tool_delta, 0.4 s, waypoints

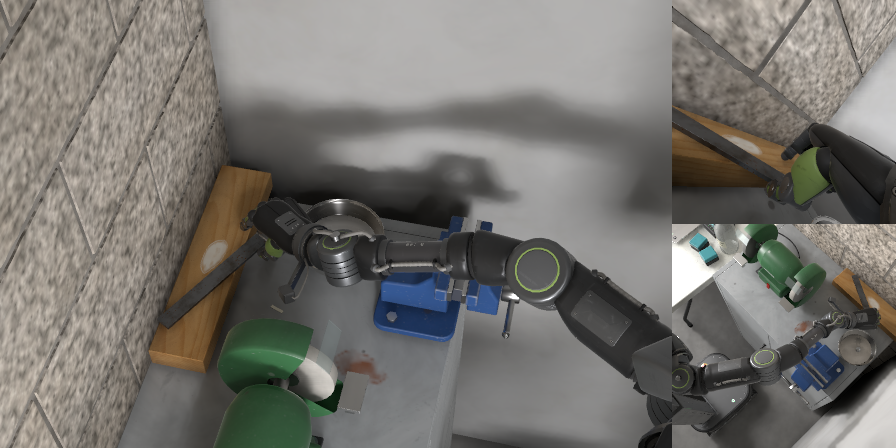R -183 1462 1066, -42 86 28, -53 -48 70, 23, tips 16 24 113, 18 75 113, 6 50 70, -12 46 64, -26 44 58. Camera 2421, -3 80 60, 100 3 0

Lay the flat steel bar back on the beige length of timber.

R507516510494497497499t500500500i500502500m500500500r500500500l500500500
